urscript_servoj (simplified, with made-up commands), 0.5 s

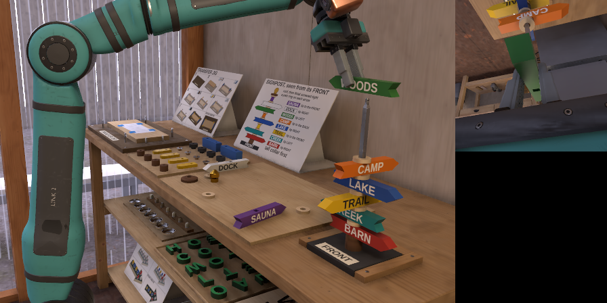R joints 30 0 79 -27 89 65, 551 -397 1187, -6 -50 -87, 99 -13 0, 21. Camera -241 -982 1288, 61 75 -26, 78 -62 1
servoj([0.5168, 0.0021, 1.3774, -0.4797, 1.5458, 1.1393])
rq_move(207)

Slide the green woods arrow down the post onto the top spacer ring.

servoj([0.5163, -0.0056, 1.4260, -0.4818, 1.5151, 1.1657])
rq_move(255)
